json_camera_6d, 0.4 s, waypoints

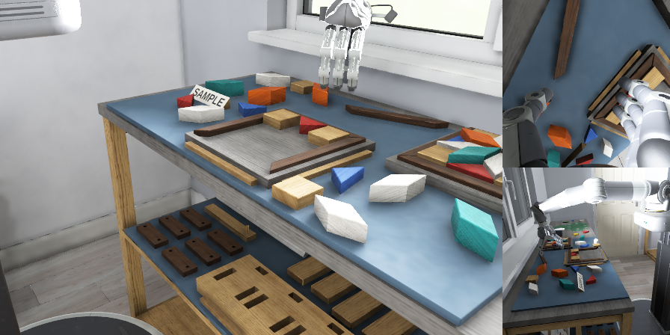R 210 -208 1074, -5 96 28, -32 26 -91, 116, tips 0 -74 176, 30 65 178, 0 65 178, -30 65 178. Base. Camera 375, 0 -91 -42
{"arm": {"position": [0.210, -0.208, 1.074], "rotation": [0.947, 0.134, -0.293, -0.319, 0.255, -0.913], "gripper": 0.116, "thumb": [0.000, -0.074, 0.176], "index": [0.030, 0.065, 0.178], "middle": [0.000, 0.065, 0.178], "ring": [-0.030, 0.065, 0.178]}, "base": [0.000, 0.000, 0.000]}

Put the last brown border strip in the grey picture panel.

{"arm": {"position": [0.222, -0.210, 1.075], "rotation": [0.991, -0.057, 0.119, 0.130, 0.292, -0.948], "gripper": 0.085, "thumb": [0.000, -0.060, 0.176], "index": [0.030, 0.045, 0.178], "middle": [0.000, 0.046, 0.178], "ring": [-0.030, 0.046, 0.178]}, "base": [0.000, 0.000, 0.000]}
